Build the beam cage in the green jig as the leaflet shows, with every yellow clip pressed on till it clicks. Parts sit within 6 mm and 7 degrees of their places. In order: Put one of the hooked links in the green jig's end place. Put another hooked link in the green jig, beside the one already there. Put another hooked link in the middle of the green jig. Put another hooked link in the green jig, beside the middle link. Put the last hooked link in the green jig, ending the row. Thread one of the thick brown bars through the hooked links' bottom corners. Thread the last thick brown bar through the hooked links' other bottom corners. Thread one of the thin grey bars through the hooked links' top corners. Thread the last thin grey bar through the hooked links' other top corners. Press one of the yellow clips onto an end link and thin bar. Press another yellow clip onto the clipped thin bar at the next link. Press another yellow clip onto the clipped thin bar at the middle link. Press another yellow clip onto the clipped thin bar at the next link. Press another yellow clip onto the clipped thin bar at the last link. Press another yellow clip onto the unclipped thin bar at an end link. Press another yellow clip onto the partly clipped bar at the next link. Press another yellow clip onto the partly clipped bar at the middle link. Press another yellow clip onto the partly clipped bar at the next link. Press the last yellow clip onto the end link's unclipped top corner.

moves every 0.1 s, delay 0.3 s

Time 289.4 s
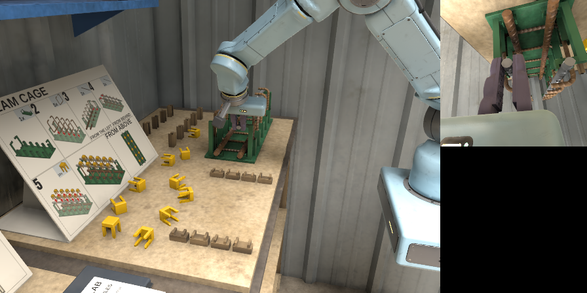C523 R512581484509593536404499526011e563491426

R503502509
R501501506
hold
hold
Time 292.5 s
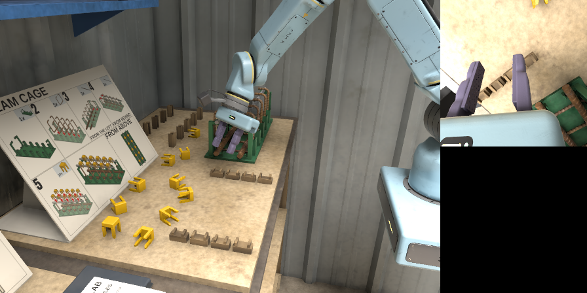C523 R496586455457585469431491572037e569484451

R489519488493515504500e483513481
R488518488495516505500e482515471
R489517491496516506500
R492514495498512504500
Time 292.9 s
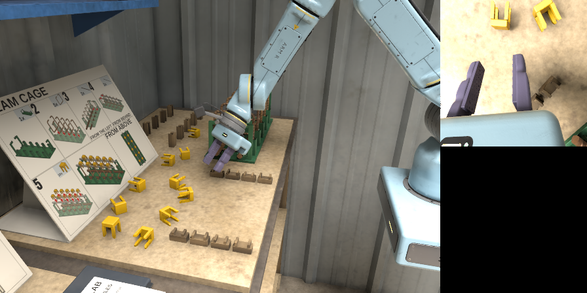C523 R491593448443576469451498587037e563489449

R494510498499507503500
hold
R500502500
hold
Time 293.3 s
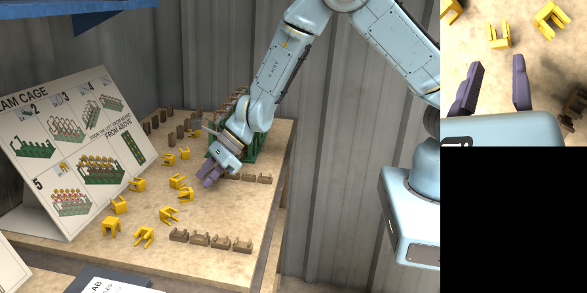C523 R486600444433571478469501595037e558494440

hold
R497503498
R494507496
R491511495
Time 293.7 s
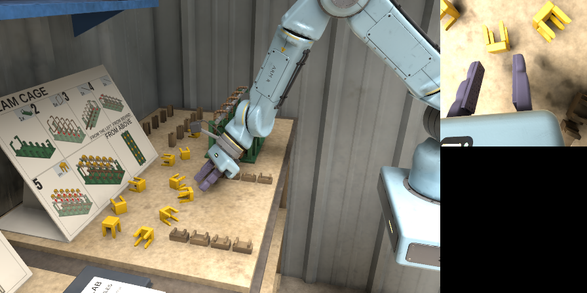C523 R486600444432570478470501595037e557495439

R489512495
R490511495
R493508495
R497504497
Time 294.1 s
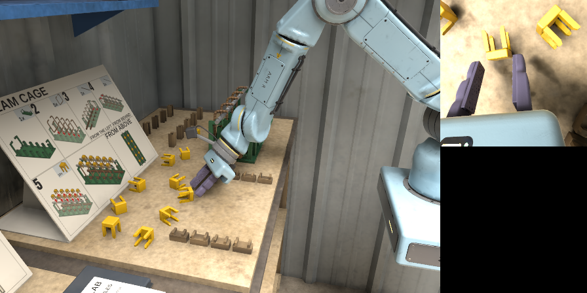C523 R482604442432570478470501595037e554499438

hold
hold
R500500500500500500463
hold
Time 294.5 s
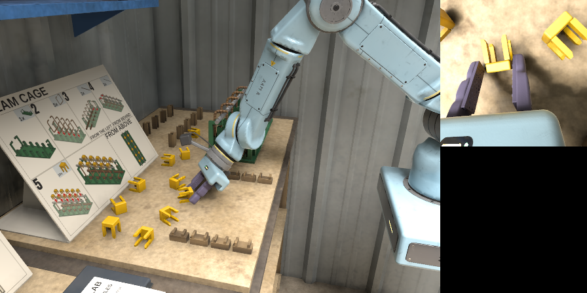C523 R480607441432570478470501595037e552501437

hold
hold
hold
hold
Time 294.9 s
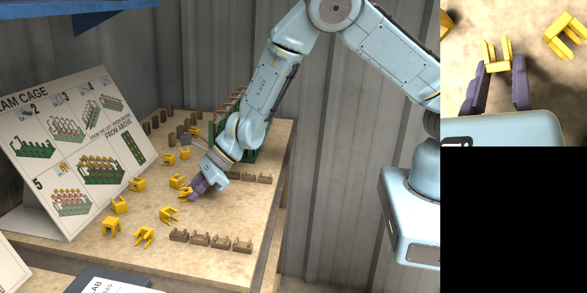C523 R480607441432570478470501595025e552501437

hold
hold
R500493500
R500485500501499500500
R501478502505496501500
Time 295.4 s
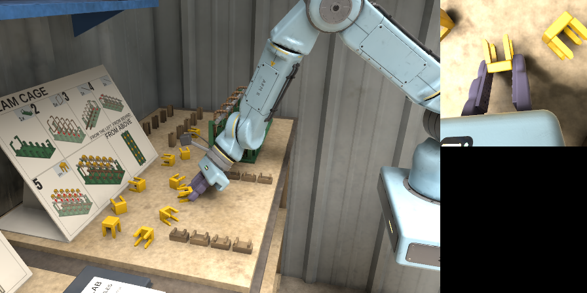C523 R480607441432570478470501595024e552501437

R501473505510492502500
R504471512519485504500
R506471521527479506500
R509470528531475507500
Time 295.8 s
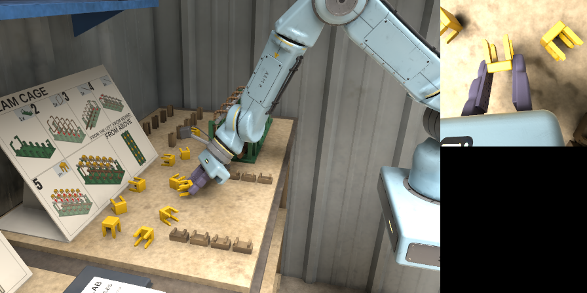C523 R481599442432570479466495594024e557495437

R511468535533474506500
R512466540535473505500
R513467543535473504500
R514470545534473503500
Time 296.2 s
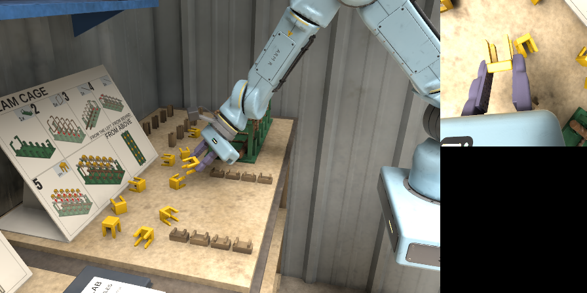C523 R484586452431571486441455567024e566486436

R515472547534473502500
R515476546534473501500
R515480545535473500500
R514485542535473499500
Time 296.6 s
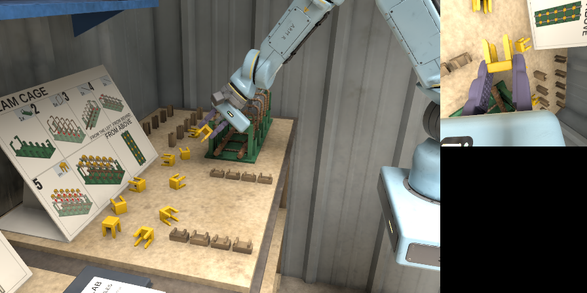C523 R490572471430571496429430507024e575479441

R512490538534474498500
R510496533533475497500
R508500526532476496500
R506503520529478496500
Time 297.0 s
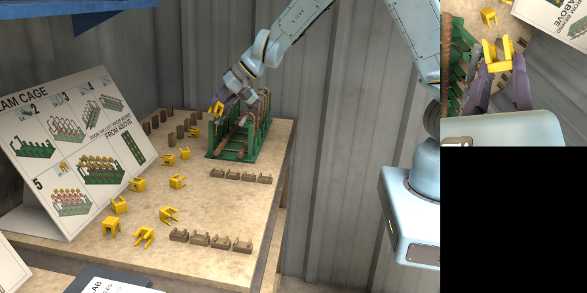C523 R497564491430571505440444443024e579476446

R505506514524481496500
R503508508517487497500
R501507503510493498500
R500504501505497499500
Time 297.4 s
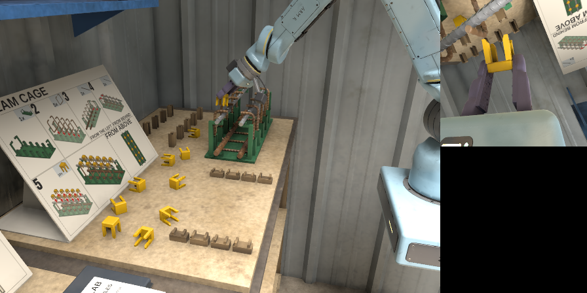C523 R500564502430570513464482408024e577477448

hold
hold
R500507501499499501500
R500513501
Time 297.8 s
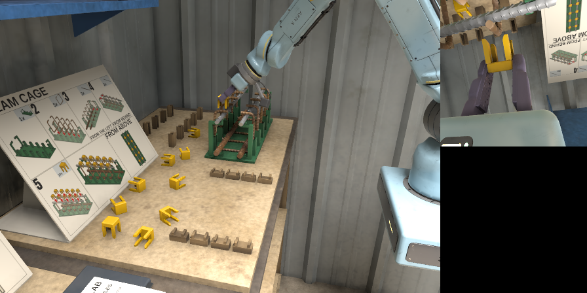C523 R500567503431570516473496404024e576479448

R500515501
R500513500
R500512500
R500512499e494505502
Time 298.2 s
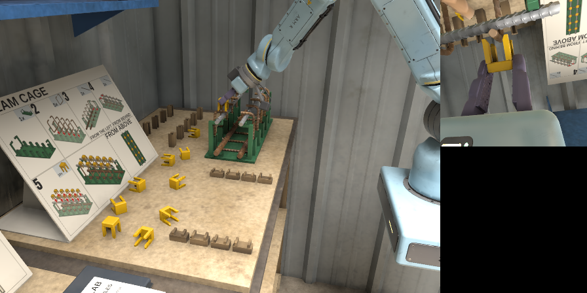C523 R500570503430570515474495403024e572481448

R500510499
R500512499
R500512499
hold
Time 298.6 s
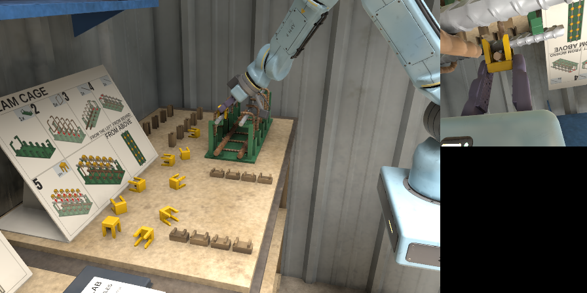C523 R500575503429569516474496403024e570483449

hold
R501506500
R500502499
R500501497501500498500
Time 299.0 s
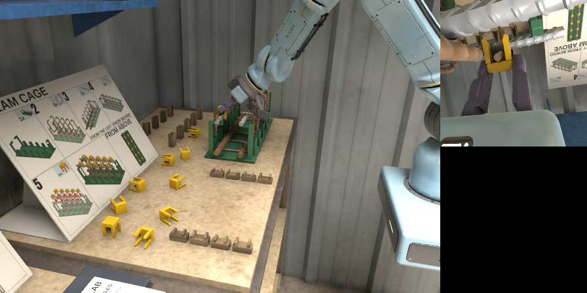C523 R500575503429568516474496403024e569483448

R500501495503500499500
R499501494503500499500
R499501495503500498500
R500500497
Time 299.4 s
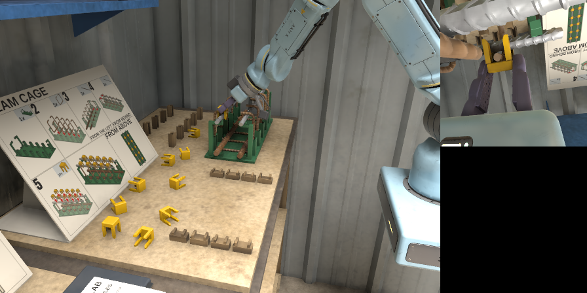C523 R500575503430569518474499403024e570483447

R500499498
hold
hold
R500498499499500500510
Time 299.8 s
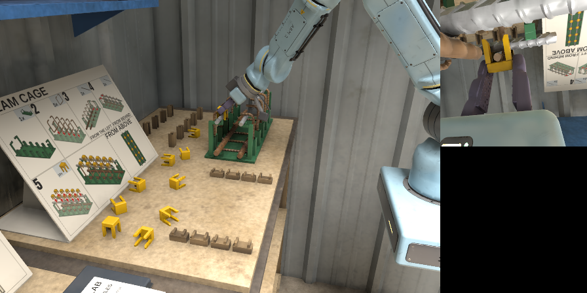C523 R500575501431569520474502403024e569483444

R500498499499500500509
hold
hold
R500501500
R500502498
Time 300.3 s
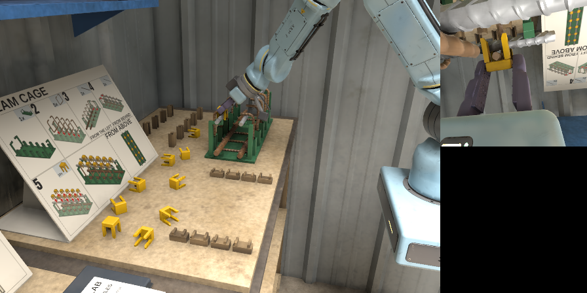C523 R499574501431569520475502403034e570483445

R500502498
hold
hold
R501494499
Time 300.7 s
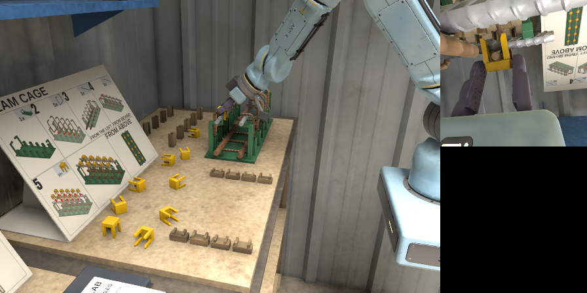C523 R499575501431570519474501403034e570483444

R502486499
R504477498
R504474496501498498503
R499480489502492495500
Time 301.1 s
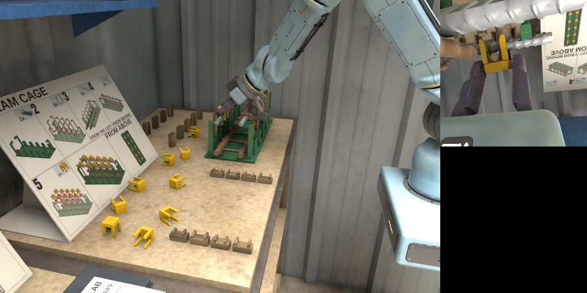C523 R500573500431570519474502403034e572481444

R493489481502487493500
R485498469503482491500
R478504458504479490500
R472510450503478490500
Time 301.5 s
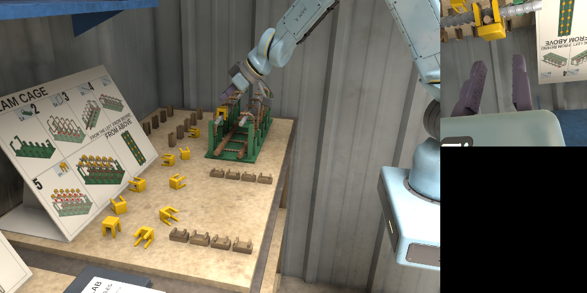C523 R500564497433573515482505402034e580475446

R470513446503477490500
R470515445502478492500
R470516445501479494500e476520480
R470517447501480494500e475523481
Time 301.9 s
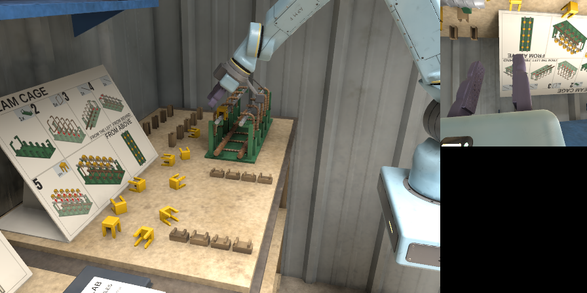C523 R490566478442581499515510402037e574480439

R470518446501480495500e475524485
R469519446500480496500e475527487
R470519447499480497500e474530489
R471520447498479497500
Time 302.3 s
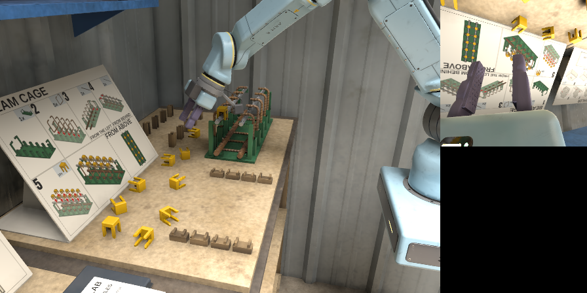C523 R477573453453587485546509412037e563490431

R471521449498479497500
R472522450497477498500
R474523452496475499500
R479521461495476500500
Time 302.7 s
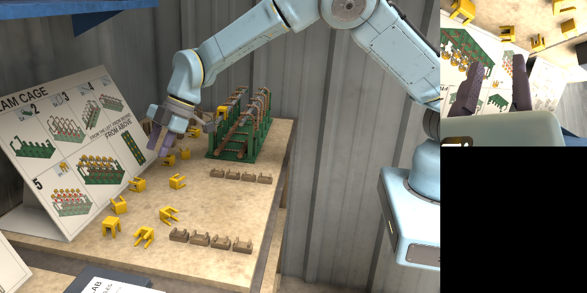C523 R464582430465589471572505431037e551504427

R484518469495478500500
R490513481496484500500
R494510489497490501500
R498505495
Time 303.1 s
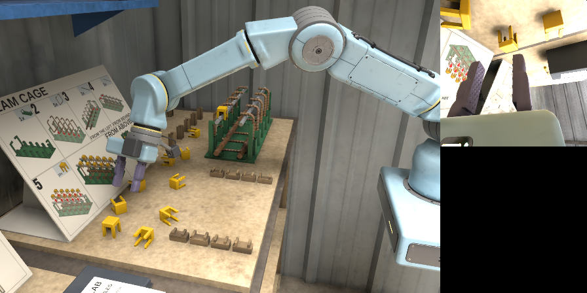C523 R454591410481588456592501461037e540525429

R500502499499499500500
hold
R499500501
hold
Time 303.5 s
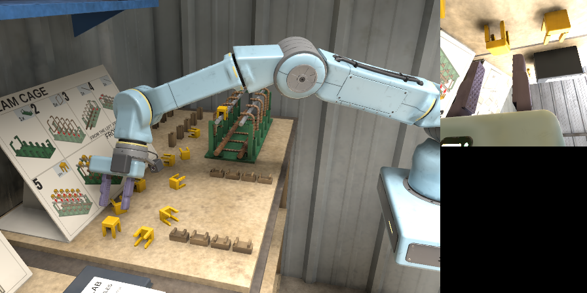C523 R452595406486586451596500474037e537531430

hold
R499504498
R498508496
R497512494
